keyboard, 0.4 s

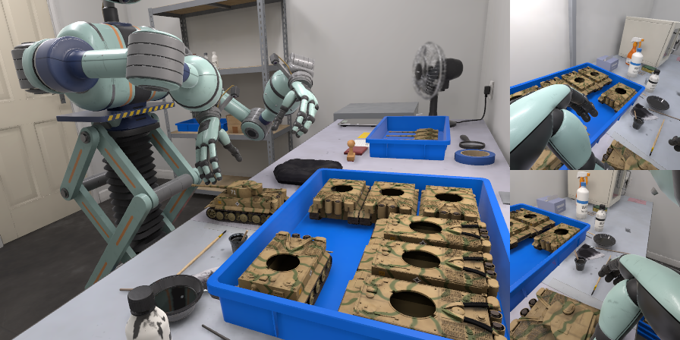R -83 241 824, 40 91 -10, -34 5 -94, 96, tips 16 -21 118, 21 115 119, 4 115 120, -13 116 116. L 64 158 855, -53 79 -31, -51 0 86, 76, tips 15 -2 124, 23 -93 126, 6 -93 126, -10 -40 66. Camera 366, -2 29 96, 100 8 0

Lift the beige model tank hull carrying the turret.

R> d1 f5 w14 k2 j2 L> f1 s1 x1
